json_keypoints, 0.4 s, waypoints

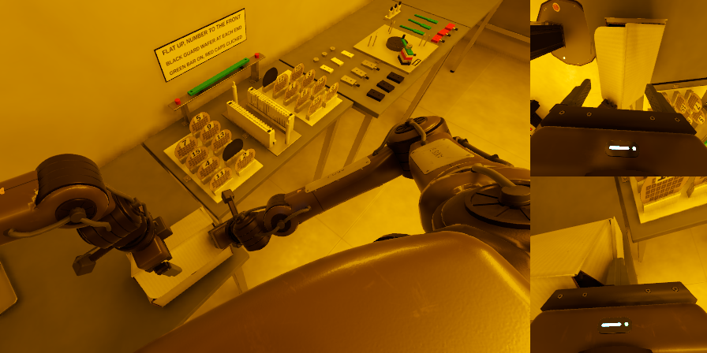R 428 -60 99, 55 25 -80, 17 -97 -18, 0. L 379 72 235, 6 -9 -99, 99 11 5, 100. Base. Camera 116 -35 798, 49 -26 -83, -47 -88 0
{"right": {"points": [362.4, -89.2, 194.8, 426.5, -49.8, 100.7, 429.9, -69.2, 97.1]}, "left": {"points": [371.0, 83.1, 354.2, 438.0, 78.6, 238.2, 319.2, 65.9, 231.8]}, "base": [0.0, 0.0, 0.000]}

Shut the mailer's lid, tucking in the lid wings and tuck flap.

{"right": {"points": [364.4, -89.4, 188.8, 427.5, -51.1, 93.7, 431.0, -70.5, 90.3]}, "left": {"points": [373.3, 70.3, 353.0, 439.3, 69.7, 236.2, 321.6, 48.3, 231.2]}, "base": [0.0, 0.0, -0.001]}
